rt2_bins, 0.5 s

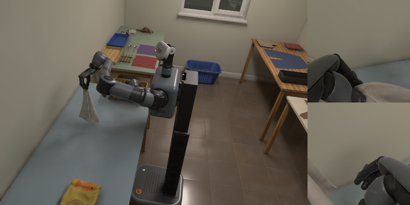R 482 -109 1022, 43 75 -50, 89 -44 10, 44, tips 17 16 124, 26 77 125, 6 77 125, -15 77 121. L 576 59 1186, -8 23 -97, -72 -68 -10, 0, tips 15 -37 125, 24 -49 124, 6 -50 125, -13 -48 121. Base. Camera -18 1423 2098, 7 -82 -57, -98 -15 9

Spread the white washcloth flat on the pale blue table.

0 120 122 119 157 130 108 138 128 128 128 128 128 128 128 128 128 128 128 128 124 124 136 151 142 131 255 128 128 128 128 128 128 128 128 128 128 128 128 128 128 128
